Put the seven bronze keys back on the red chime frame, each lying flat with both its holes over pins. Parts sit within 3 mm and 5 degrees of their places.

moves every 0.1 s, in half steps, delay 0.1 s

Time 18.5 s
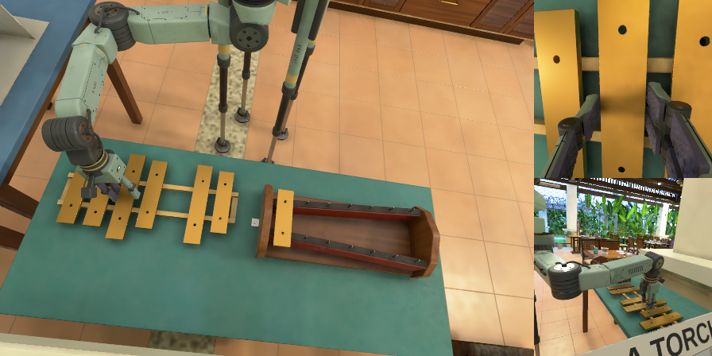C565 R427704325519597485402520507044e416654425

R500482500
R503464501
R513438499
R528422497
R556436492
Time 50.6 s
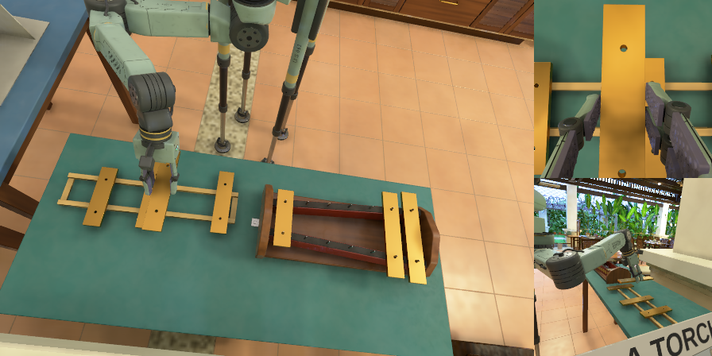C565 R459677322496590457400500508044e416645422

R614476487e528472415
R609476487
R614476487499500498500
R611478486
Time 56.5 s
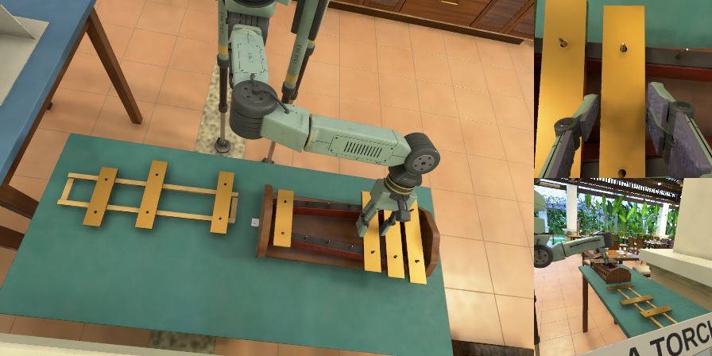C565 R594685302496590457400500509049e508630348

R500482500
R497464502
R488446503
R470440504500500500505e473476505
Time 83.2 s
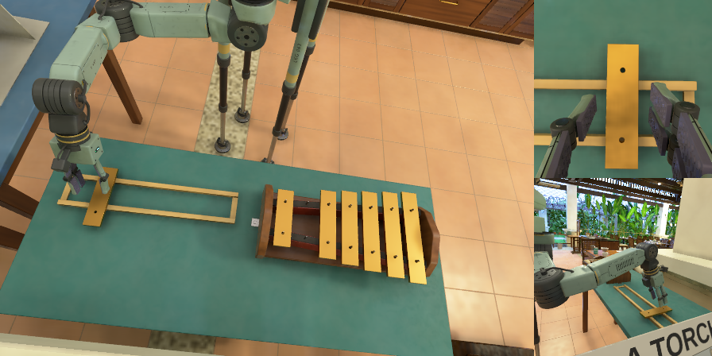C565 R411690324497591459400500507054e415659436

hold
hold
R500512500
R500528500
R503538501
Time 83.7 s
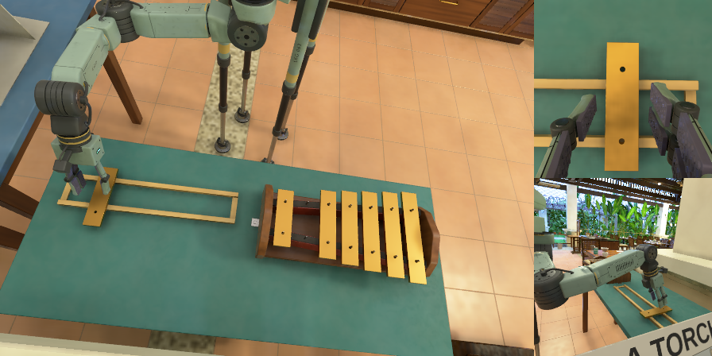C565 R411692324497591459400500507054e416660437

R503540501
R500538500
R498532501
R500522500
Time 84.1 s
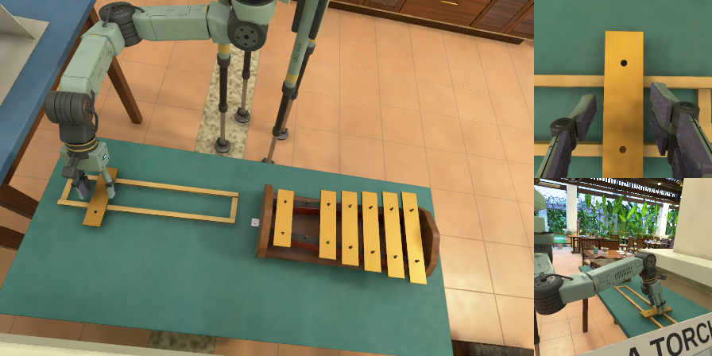C565 R411700324497591459400500507054e416664437

R500514500
hold
hold
hold
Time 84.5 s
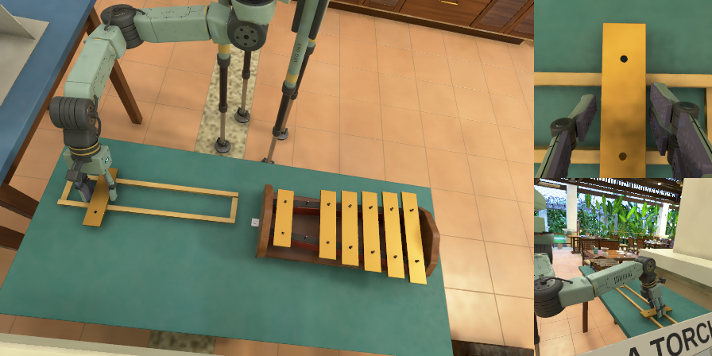C565 R411703324497591459400500507054e416665438

R500500500499500498480
hold
hold
hold
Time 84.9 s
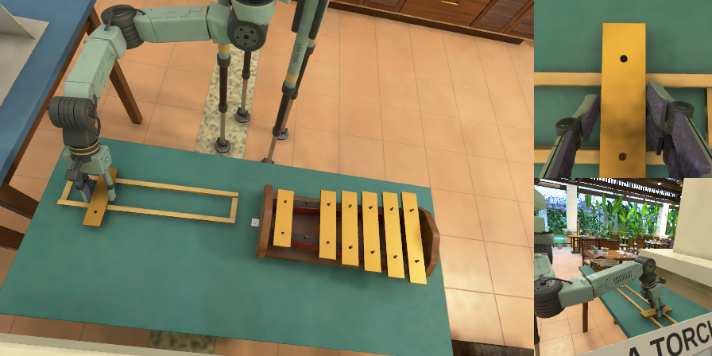C565 R411703324498591459400500507044e416666438

hold
hold
hold
hold
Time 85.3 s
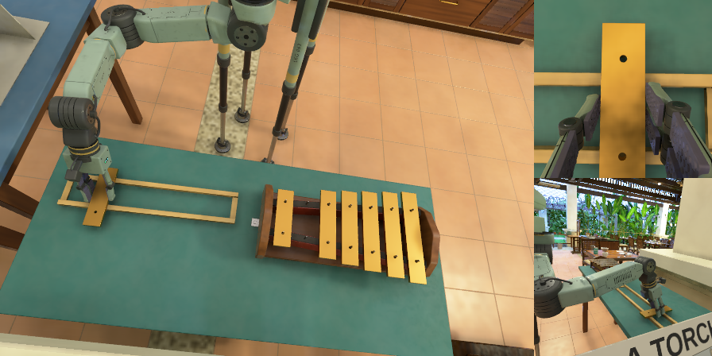C565 R411703324498591459400501507044e416666438

R500482500
R503464501
R513440499
R529428498
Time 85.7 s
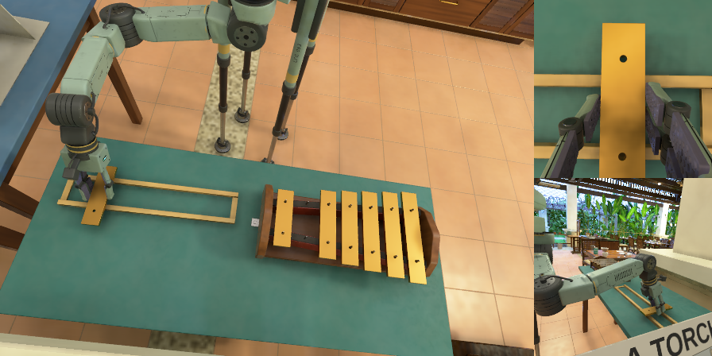C565 R412697324498591459400501507044e416662437

R560432494
R588444491
R605458487
R608466488e500484462
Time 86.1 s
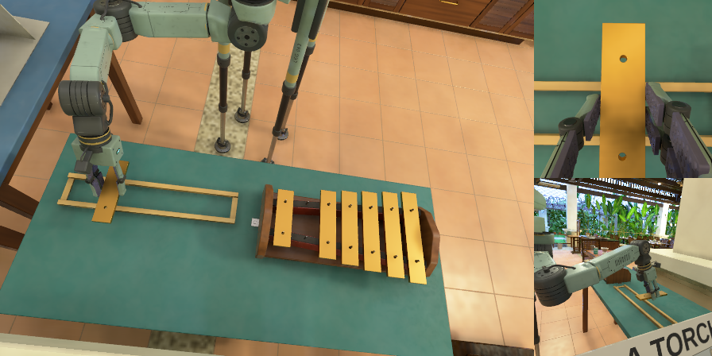C565 R428686322497591459400500507044e415655433

R614470487500500500500
R614472487
R611470486
R612472488499500498500
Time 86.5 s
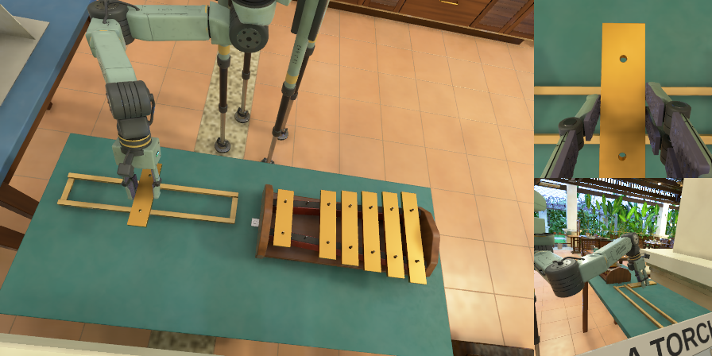C565 R452680319497591459400500508044e416650422

R612472488
R613472489
R610472489500500500500e524470424
R612472488e531470417
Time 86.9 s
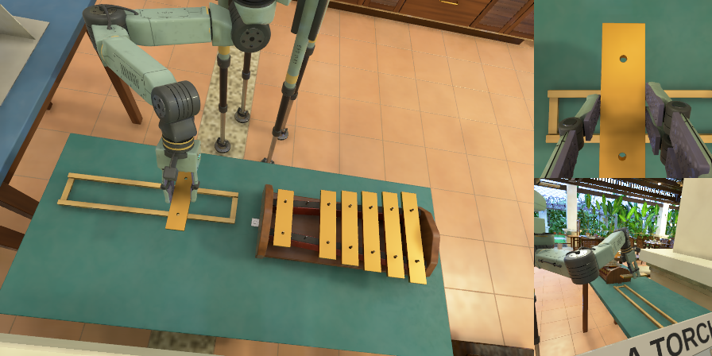C565 R472676317497591459400500508044e419645411

R611474486
R612478488
R612480488499502498500
R615484488
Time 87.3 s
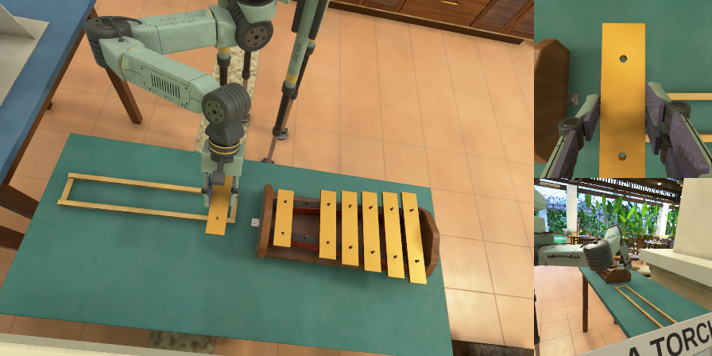C565 R496671314497591459400500508044e427638394

R610488489
R615492488e573480420
R615494488
R612496488
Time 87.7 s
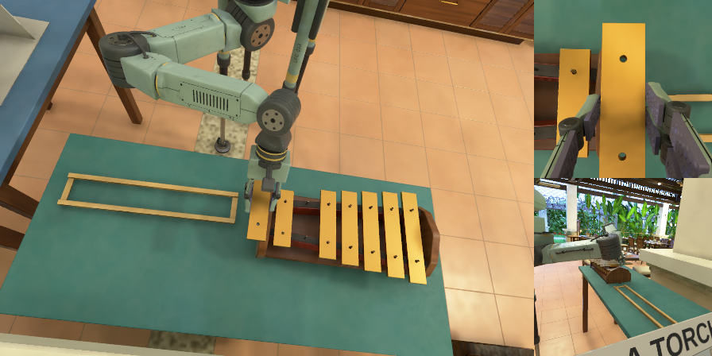C565 R520670311497591460400500509044e440632376

R610500489
R601506489
R584516491
R562524495
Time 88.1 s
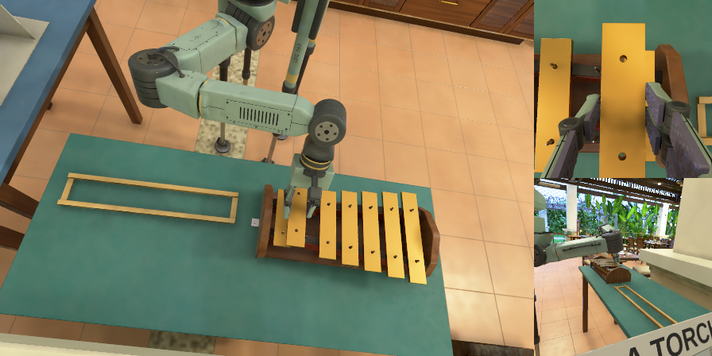C565 R543671308496591459400500509044e458629362

R536526497
R516522500
hold
R500502500
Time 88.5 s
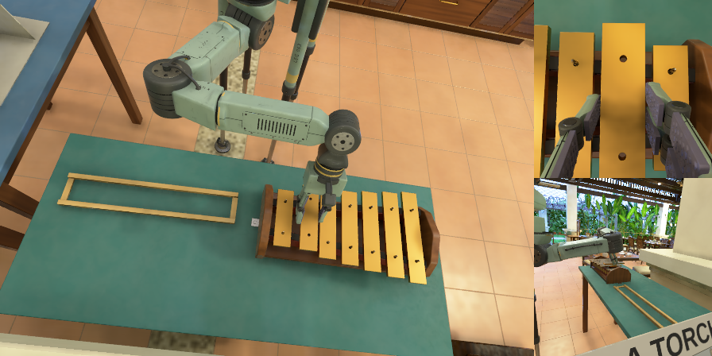C565 R550677307497591459400501509044e465630358

hold
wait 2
R499498503
R499504503
R500508500
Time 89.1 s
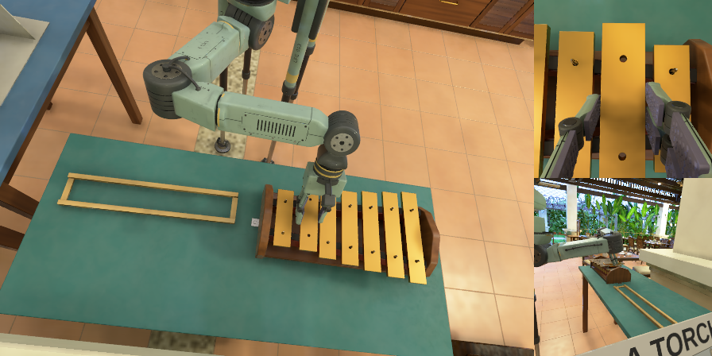C565 R549677307497591459400501509044e465631358

R500508500500502500500
R501506502
R499506503
R501506502
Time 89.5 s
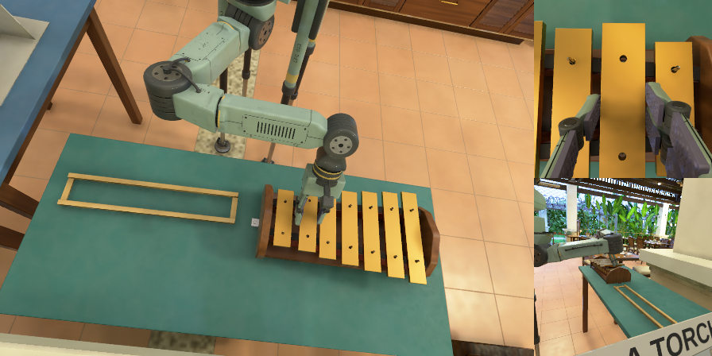C565 R550679307497591459400501510044e465632357

R500506500
R500506500
R498506501
R500506500
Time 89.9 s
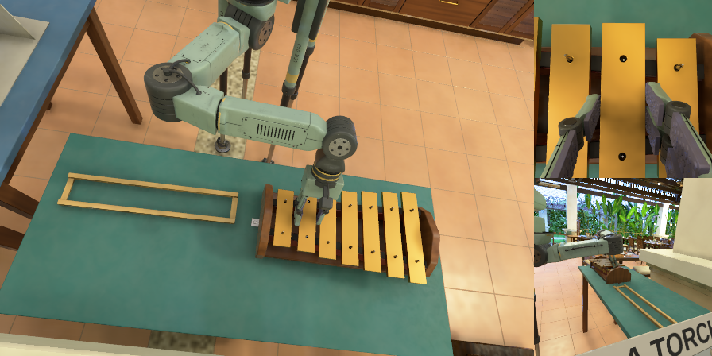C565 R550682307497591459400501510044e465633357

R501506502
R501508502
R499508503
R498506501
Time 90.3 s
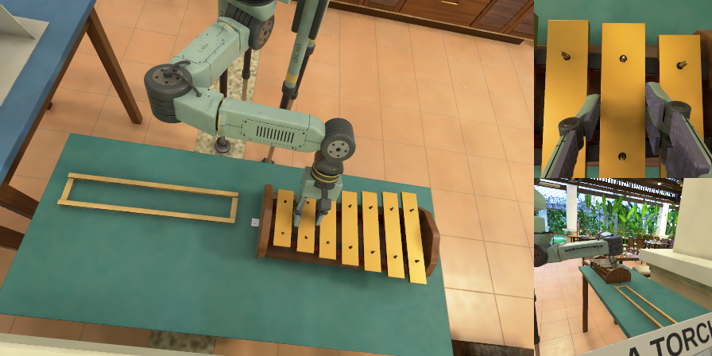C565 R550684307497591459400501510044e465634357

R500504500
hold
R501498502
hold
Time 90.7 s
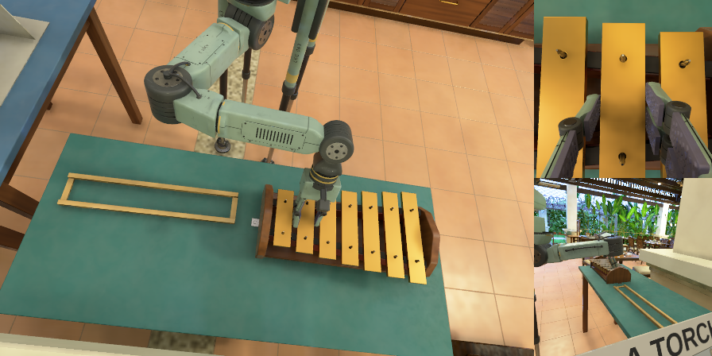C565 R550685307497591459400501510044e465634357

hold
R500502500500500500510
R500502500500500500505
hold
hold
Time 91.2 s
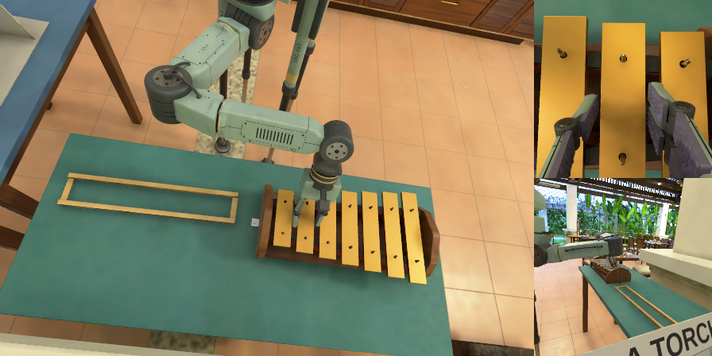C565 R550686307497591459400501510049e465635357

R500494500
R500480500
R500460500500500500505e501488502
R500434500
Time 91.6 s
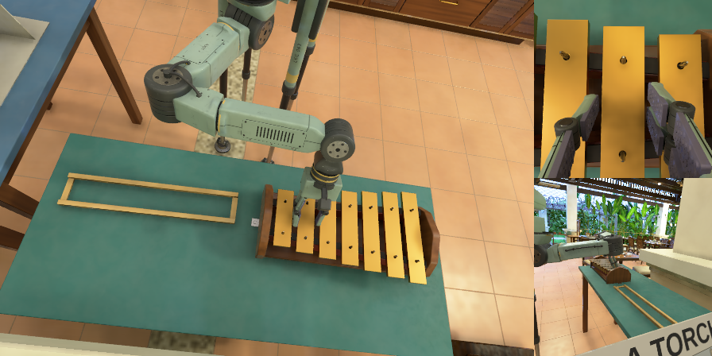C565 R550681307497591459400501510049e465633357

R499414503
R500400512
R503400524498500501500
R503410540
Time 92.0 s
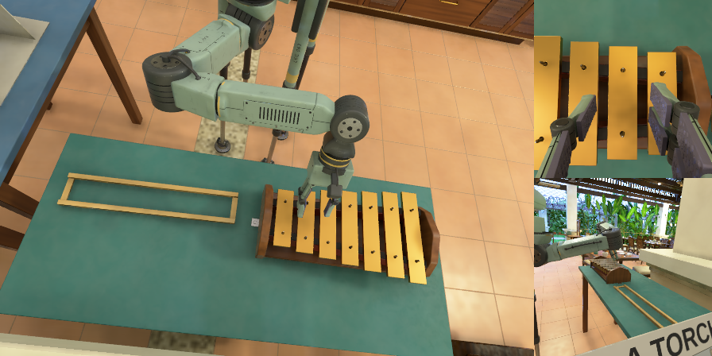C565 R550664309497591459400501510054e466626358

R506422552
R504438552
R505454542499500503500
R502470529
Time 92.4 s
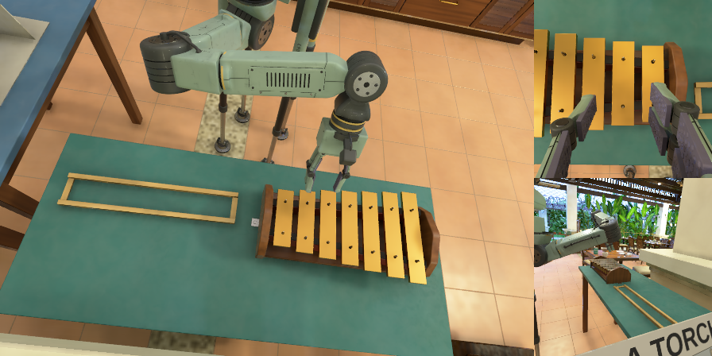C565 R551649319496591458400501510054e467617361

R502482518e504496500
Re501502497
hold
hold
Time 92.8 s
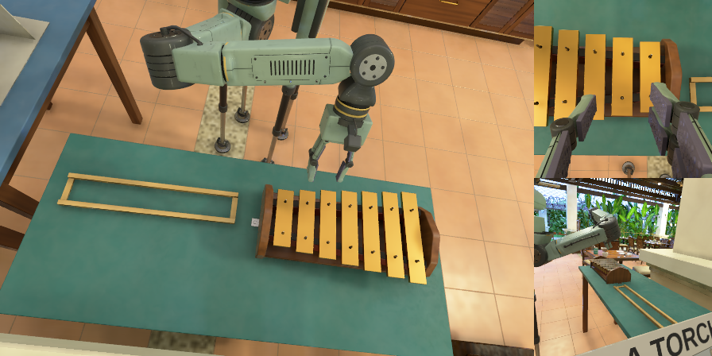C565 R551645322496590458400500510054e468614362

hold
hold
hold
hold
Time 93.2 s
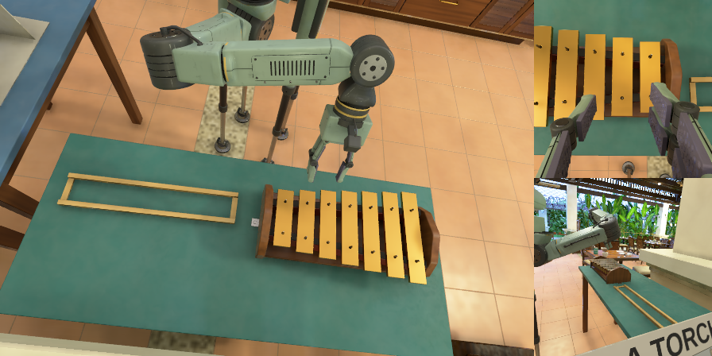C565 R551645322496591458400500510054e468614362

hold
hold
hold
hold
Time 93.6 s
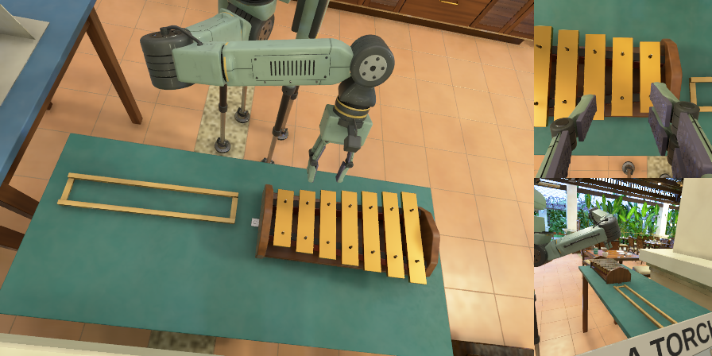C565 R551645322496591458400500510054e468614362

done
